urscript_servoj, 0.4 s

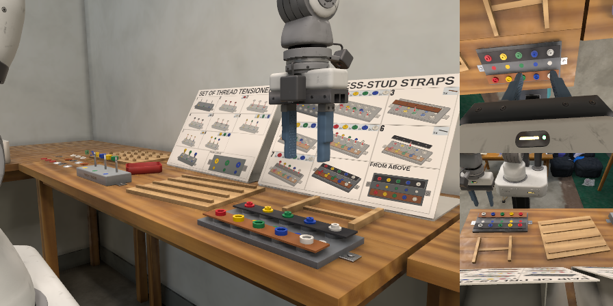R joints 7 13 113 0 54 -10, 505 -59 138, 0 -1 -100, 6 -100 1, 50. Torso joints 400. Camera 65 -409 212, 63 77 -13, 77 -64 -2
servoj([0.1286, 0.2329, 1.9746, -0.0064, 0.9345, -0.1807])
rq_move(139)
set_torso([0.400])

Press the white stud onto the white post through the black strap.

servoj([0.1024, 0.2045, 1.9777, -0.0036, 0.9630, -0.1573])
